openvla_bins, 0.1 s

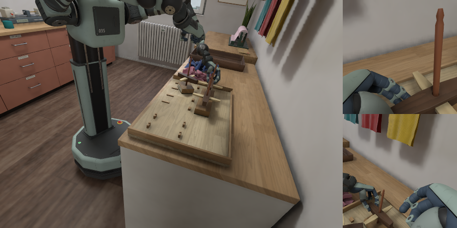R 79 -292 691, -9 31 95, 100 4 9, 18, tips 14 18 91, 14 61 92, 5 36 62, -8 34 55. L 223 -180 946, -28 95 -11, -95 -27 14, 20, tips 12 -22 105, 20 -54 106, 5 -54 105, -8 -35 49. Base. Camera 1255, 12 -81 -57

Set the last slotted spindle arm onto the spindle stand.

128 128 128 128 128 128 58 128 128 128 128 128 128 128 128 128 128 128 128 128 128 128 128 128 128 53 128 130 128 128 126 128 128 127 128 128 127 128 128 128 128
